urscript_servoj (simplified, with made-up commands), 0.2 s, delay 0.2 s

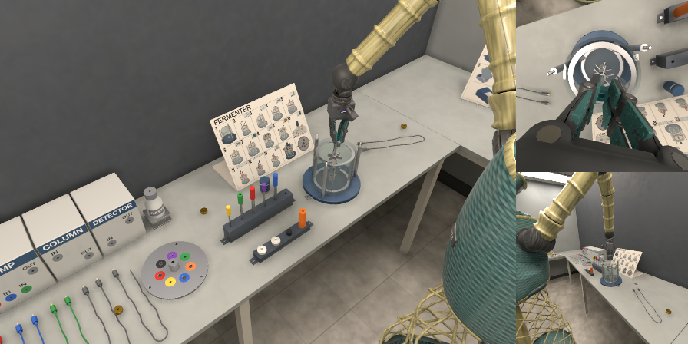R joints 159 37 -9 124 -53 -38 85, 555 -452 243, -1 1 -100, 90 44 0, 15. Torso joints 723. Base. Camera 426 694 1112, 26 -68 -68, -94 -33 -3
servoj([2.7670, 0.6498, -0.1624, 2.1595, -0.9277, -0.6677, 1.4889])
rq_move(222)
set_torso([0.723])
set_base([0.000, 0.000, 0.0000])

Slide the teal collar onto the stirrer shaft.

servoj([2.7459, 0.6545, -0.1599, 2.1614, -0.9514, -0.6486, 1.5086])
rq_move(252)
set_base([0.000, 0.000, 0.0003])
